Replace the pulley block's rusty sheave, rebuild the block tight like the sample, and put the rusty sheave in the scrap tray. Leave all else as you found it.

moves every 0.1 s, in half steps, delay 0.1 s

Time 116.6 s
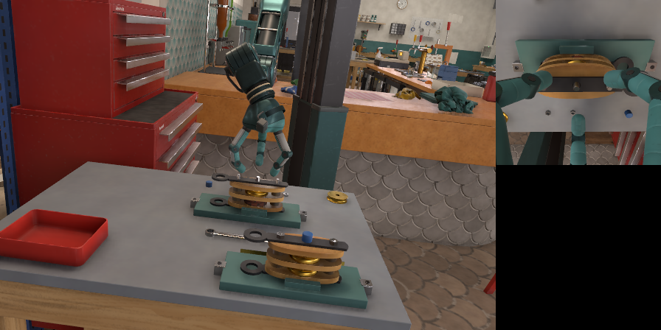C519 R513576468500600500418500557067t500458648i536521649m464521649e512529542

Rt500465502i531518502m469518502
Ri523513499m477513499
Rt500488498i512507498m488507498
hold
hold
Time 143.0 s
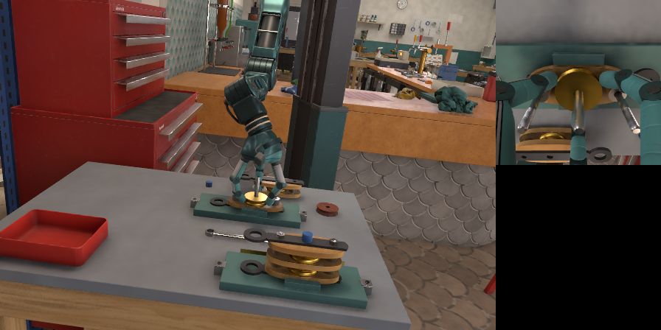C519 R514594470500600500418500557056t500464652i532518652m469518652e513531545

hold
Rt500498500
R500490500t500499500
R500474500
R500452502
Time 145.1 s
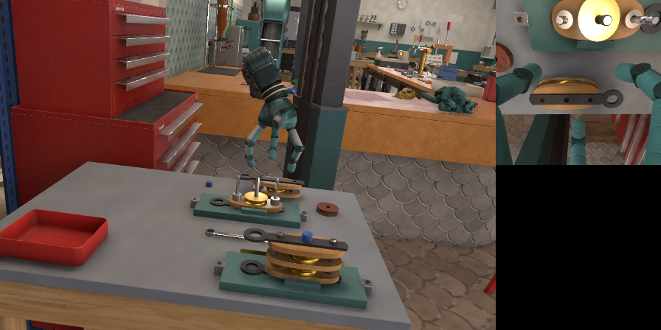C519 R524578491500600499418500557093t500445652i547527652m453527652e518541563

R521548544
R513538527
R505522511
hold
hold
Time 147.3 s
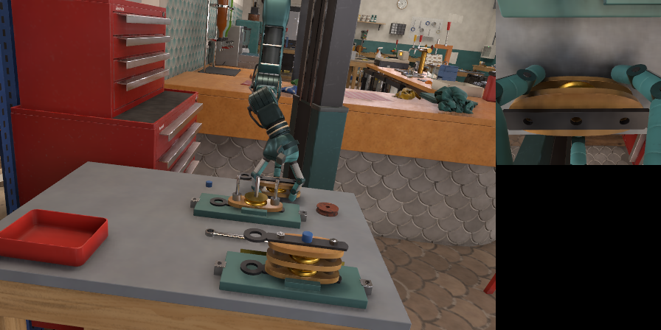C519 R529603501500600500418500557084t500449652i543525652m457525652e520545577

Ri496498500m504498500
R500500496t500499500i496498500m504498500
R500498496i496498500m500500501
R500498496i496498500m500500501
R500500496i496498500m501500500
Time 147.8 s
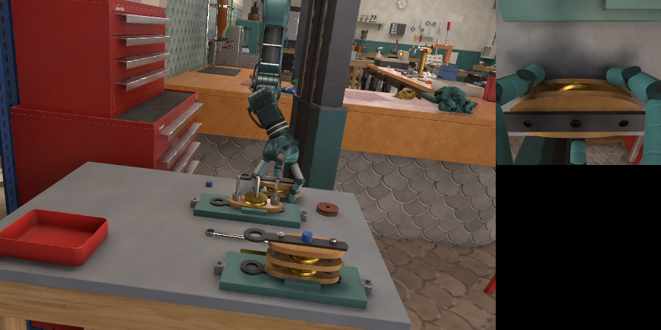C519 R529603500500600500418500557078t500449652i538522652m459524653e520545576

Ri496498500m501500499
R500500498i496498500m500500499
Ri499500500
Rt500508500i492495498m510494499
Rt500518497i480489493m523487495
Rt500528494i469482486m535480488
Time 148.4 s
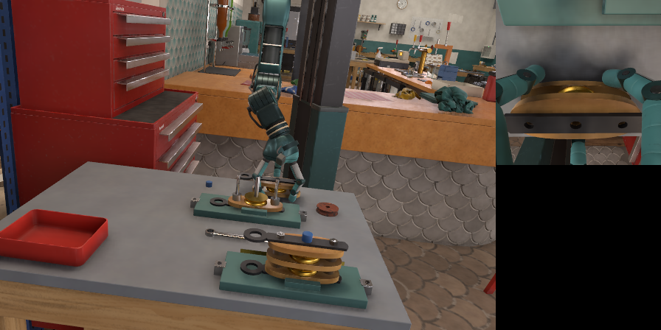C519 R529603500500600500418500557076t500450652i534520652m457525652e520544576

Rt500524493i468481484m536479486
Rt500518495m538478485
Rt500512496i472485486m538479486
Rt500509498i473486487
Rt500509497i473487487m539479486
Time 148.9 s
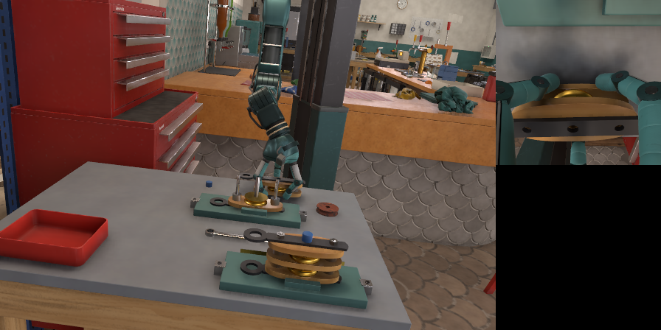C519 R529603500500600500418500557060t500467650i527516650m456525653e520544576

Ri473488487m539479485
Ri473489487m539479486
Ri472490487m540479485
Ri472490487m540480485
Ri471491487m540480485
R500498502i471492487m540480485
Ri471492487m540480486
Rt499508498i470493487m540480486
Ri470493487m540481485
Rt499507498i470494487m540481485
Ri470494487m541481485
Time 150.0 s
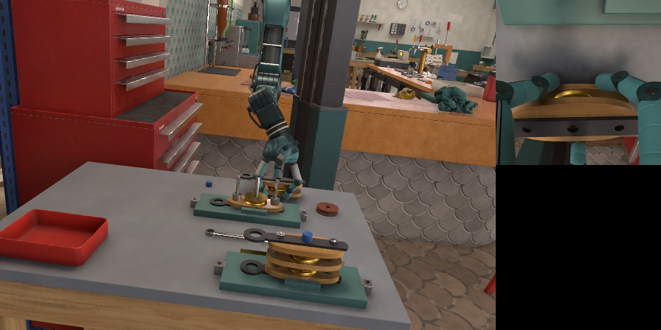C519 R529603500500600500418500557060t500467650i527516650m456525652e520544576

R500490500502502500500t499507498i470494487m541481485
R500476500504502500500t499507498i470495487m541481485
R500458498504500500500t499506498i470495487m541481485
R500444500t499506498i470496487m541481485
R500430498t499506498i470496487m541481485
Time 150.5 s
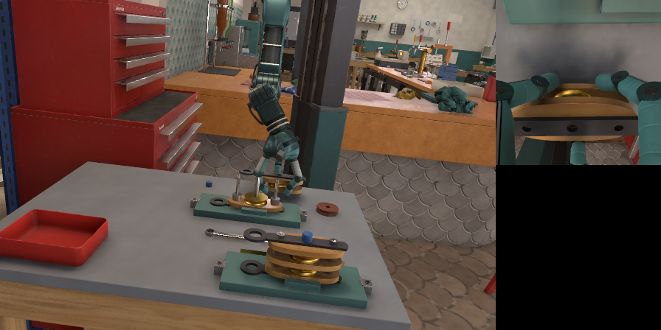C519 R529597500500600502418499557060t500466650i527516650m456525653e520544574

R497428494t499506498i469497487m541482485
R492434485t499505499i469497488m541482485
R487446477t499505499i469497488m541482485
R483454462t499505499i469498488m541482485
R478464450502502500500t499505499i469498488m541482485
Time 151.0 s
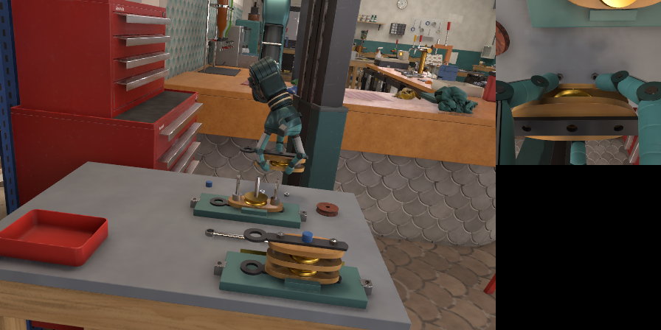C519 R527582497500600502418499557060t500466650i527516650m456525653e519543569

R471472439t499505499i470498488m541482485
R466478433t499505499i470498488m541482485
R466484429t499505499i470498488m541483485
R465490427t499505498i470498488m542483485
R468494433t499505498i470497488m542483485
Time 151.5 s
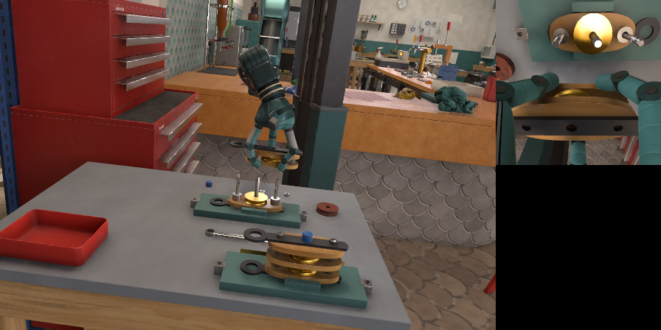C519 R519576479500600503419499558060t500466651i527516650m456525653e514534549

R471496441t499504498i470497488m542483484
R477500454t499504498i470497488m542484484
R484504468498502500500t499504498i471497488m542484484
R492504483t499504499i471497488m542484484
Rt499504499i471497488m542484484
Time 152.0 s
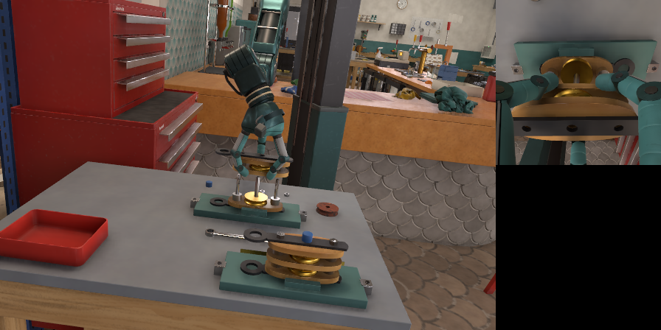C519 R513577466500600503419499559061t500466650i527516650m456525652e511527540

Rt499504499i471497488m542484484
Rt499504499i471497488m542484484
R500496500t499504499i471497488m542485484
Rt499504499i471497488m543485484
Rt499504499i471497488m543485484
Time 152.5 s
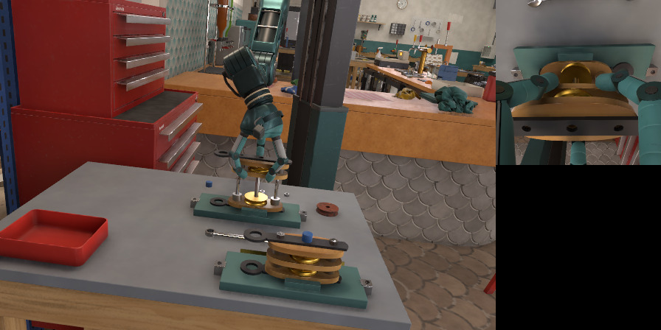C519 R513578465500600502419499559061t500466650i527516650m456525652e511527539

Rt499504499i471497488m543485484
R500494502t499504499i471497488m543485484
R498494504502500498500t499504499i471497488m543485484
R497496506504502498500t499503499i471497488m543486484
R499498506t499503499i471497488m543486484
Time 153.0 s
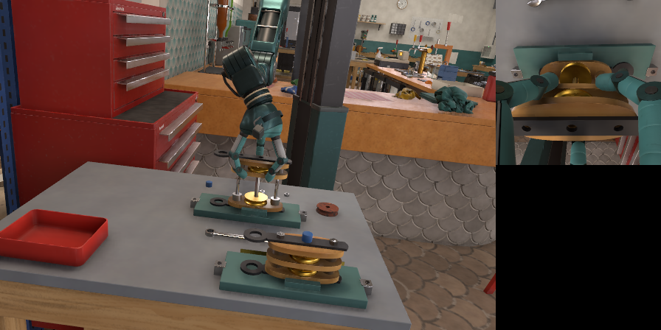C519 R512578466501600503419499559061t500466650i527516650m456525652e511527539

R500500504t499503499i471497488m543486484
R500502502t499503499i471496488m543486484
R500504500t499503499i471496488m543486484
R500506500t499503499i471496488m543486484
R500506502t499503499i471496488m543486484
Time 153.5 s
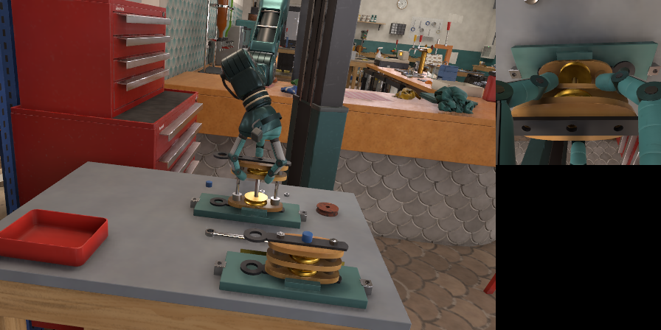C519 R512580466501600504420499559061t500465650i527516650m456525652e511527539

R500504502t499503499i471496488m543486484
R500504502t499503499i471496488m543487484
R500504500t499503499i471496488m544487484
R500506500t499503500i471496489m544487484
R500506500t499503499i471496488m544487484
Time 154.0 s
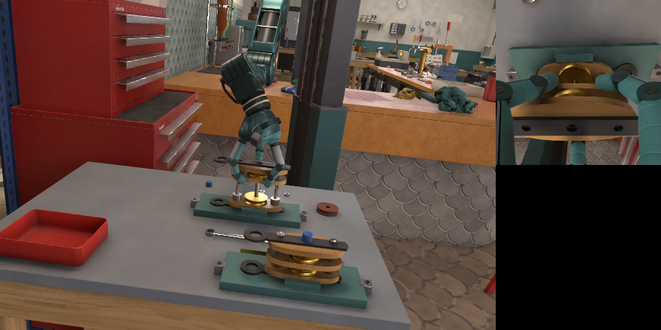C519 R512582466501600504420499559061t500465650i527516650m456525652e511527539

R500504502t499503499i471496488m544487484
Rt499503499i471496488m544487484
Rt499503499i471496488m544487484
Rt499503499i471496488m544487484
Rt499503499i471496488m544487484
R500498500t499503499i471496488m544487484
R498504500500500498500t499503499i471496488m544487484
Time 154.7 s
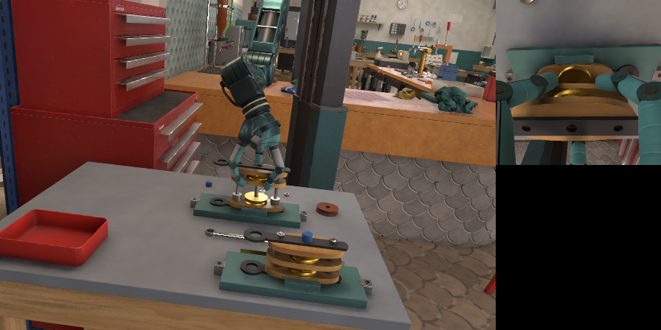C519 R512583466501600504420499559061t500465650i527516650m456525652e511527539

R498512500t499503499i471496488m544487484
R498518500t499503499i471496488m544487484
R500520502t499503499i471496488m544487484
R500520502t499503499i471496488m544487484
R500520502t499503499i471496488m544487484
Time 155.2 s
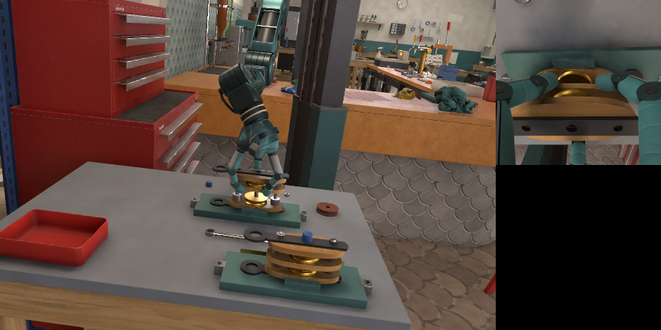C519 R512587466502600503420500560061t500465650i527516650m456525652e510527539

R500518500t499503499i471496488m544487484
R500514500t499503499i471496488m544487484
R500506500t499503499i471496488m544487484
Rt499503499i471496488m544487484
Rt499503500i471496489m544487484
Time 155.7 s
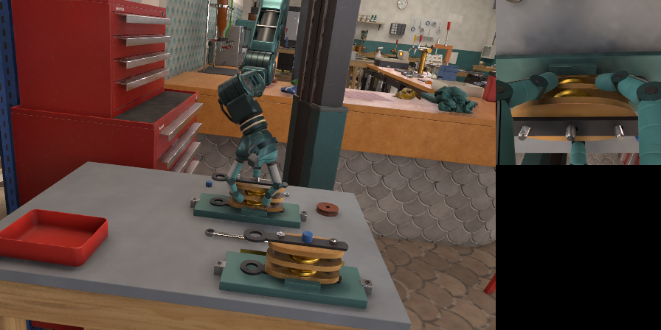C519 R512592466502600503420500559061t500465650i527516650m456525652e510526539

Rt499503500i471496489m544487484
R500500502t499503499i479493492m533486490
Rt500501499i492499498m512496498
R500498502t500499499i501500500m500500501
R500496502t500498500m499500500
Rt500497500i501501500m499500500
Ri502501500m499500500
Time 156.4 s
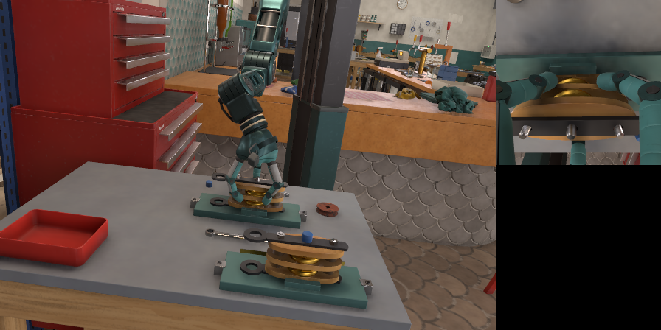C519 R512592466502600503420500559065t500464650i529517651m454527653e510526539

Rt500492501i507504501m496502500
Rt500486502i518511501m491505500
Rt500486502i520512501
Rt500490501i513507501m496502500
R500498500i504503500m501499499
R500484500t500498500m503498500
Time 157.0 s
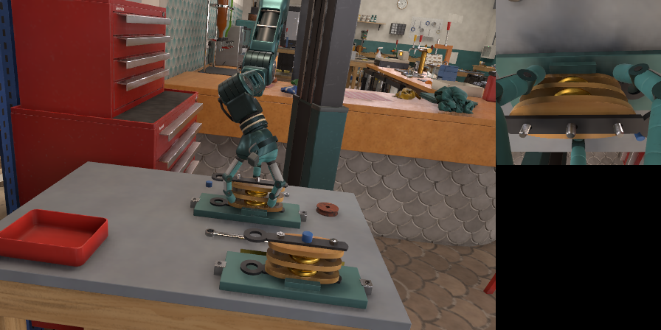C519 R512592466502600503420500559096t500448652i547527652m446531653e510526539

R500468500498500500500m504498500
R500450500496500502500t500499500m504498500
R500438502496500502500m504497500
R500442502496500502500
R500458500498500502500
